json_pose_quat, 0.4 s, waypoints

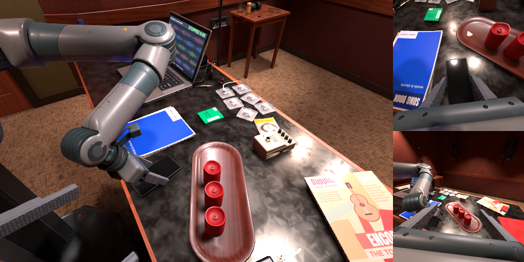R 563 -77 271, 40 87 -30, 89 -44 -8, 128. L 506 177 16, 28 42 -86, 84 -55 0, 73. Camera 730 -153 560, -19 69 -70, 97 24 -2
{"right": {"position": [0.563, -0.077, 0.271], "rotation": [0.340, -0.698, -0.404, -0.484], "gripper": 0.128}, "left": {"position": [0.506, 0.177, 0.016], "rotation": [0.124, -0.849, -0.460, -0.230], "gripper": 0.073}}

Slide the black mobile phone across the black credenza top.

{"left": {"position": [0.505, 0.177, 0.014], "rotation": [0.125, -0.849, -0.460, -0.229], "gripper": 0.096}}
